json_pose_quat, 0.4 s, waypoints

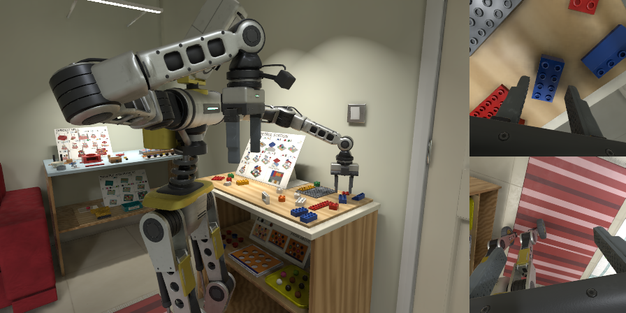R 350 -330 351, 0 0 -100, 0 -100 0, 110. L 526 431 63, 0 0 -100, 100 8 0, 46. Base. Camera 538 -840 442, -38 91 -18, 92 38 -2
{"right": {"position": [0.350, -0.330, 0.351], "rotation": [0.000, -1.000, 0.000, 0.000], "gripper": 0.110}, "left": {"position": [0.526, 0.431, 0.063], "rotation": [0.000, 0.680, 0.733, 0.000], "gripper": 0.046}, "base": [0.000, 0.000, 0.000]}

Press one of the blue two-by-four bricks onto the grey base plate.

{"left": {"position": [0.526, 0.429, 0.033], "rotation": [0.003, 0.687, 0.727, 0.003]}}
